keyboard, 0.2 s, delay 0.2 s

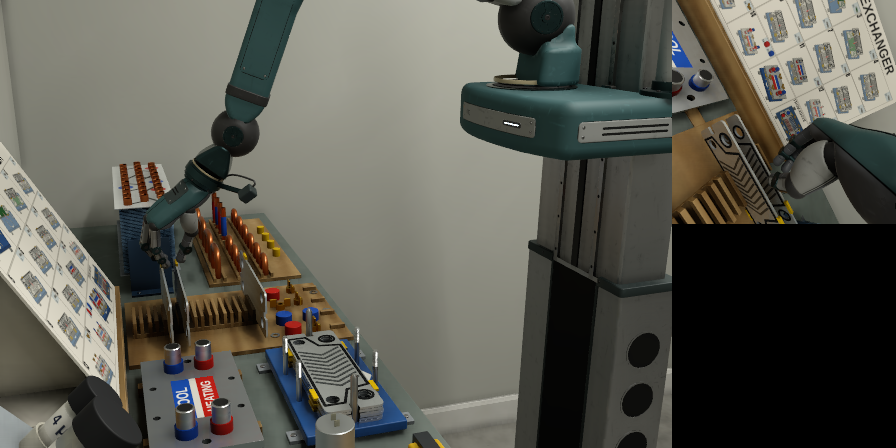R -272 394 1159, -8 95 30, -90 6 -43, 10, tips 15 34 124, 21 60 126, 5 59 125. Base. Camera 526, 0 28 96, 100 0 0

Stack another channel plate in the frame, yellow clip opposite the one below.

> a4 f5 w2 k1 e1 x1
